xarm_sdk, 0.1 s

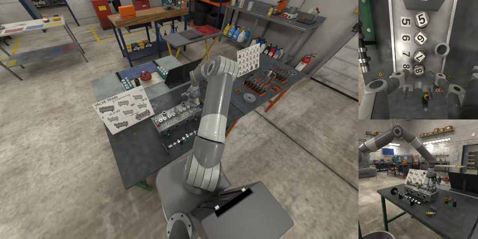R 622 -315 159, 0 0 -100, 99 11 0, 41, tips 0 -33 176, 30 125 157, 0 31 178, -30 122 160. Base. Head -26 55. Camera 5 124 959, 52 -25 -82, -44 -90 0
arm.set_servo_cartesian([622.3, -314.6, 159.1, -179.9, -0.1, 96.3])
arm.set_gripper_position(228)
arm.move_thumb(0.0, -33.2, 175.6)
arm.move_index(30.3, 124.6, 157.0)
arm.move_middle(0.0, 31.0, 178.2)
arm.move_ring(-30.3, 121.8, 159.6)
base.move(0.0, 0.0, 0.0)
head.move(-26.3, 54.8)

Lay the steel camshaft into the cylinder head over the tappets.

arm.set_servo_cartesian([622.4, -314.7, 160.1, -179.9, -0.1, 96.3])
arm.set_gripper_position(225)
arm.move_thumb(0.0, -33.0, 175.6)
arm.move_index(30.3, 124.0, 157.6)
arm.move_middle(0.0, 30.7, 178.2)
arm.move_ring(-30.3, 125.5, 156.5)
base.move(-0.1, 0.0, 0.0)
head.move(-26.2, 54.9)
